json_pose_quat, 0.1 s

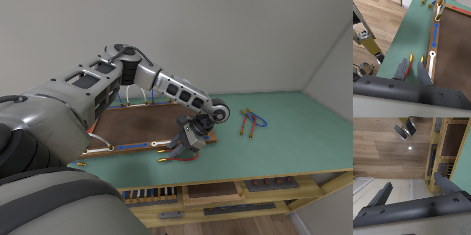R 300 -290 1054, 0 0 -100, 56 83 0, 110. L 324 224 902, -49 46 -74, 68 73 0, 29. Base. Head 35 41. Camera 108 49 1299, 61 44 -66, 58 -81 0
{"right": {"position": [0.300, -0.290, 1.054], "rotation": [0.000, -0.296, -0.955, 0.000], "gripper": 0.110}, "left": {"position": [0.324, 0.224, 0.902], "rotation": [0.335, -0.340, -0.869, -0.131], "gripper": 0.029}, "base": [0.000, 0.000, 0.000], "head": [0.619, 0.722]}

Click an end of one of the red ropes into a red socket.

{"left": {"position": [0.312, 0.237, 0.875], "rotation": [0.336, -0.336, -0.870, -0.129]}}
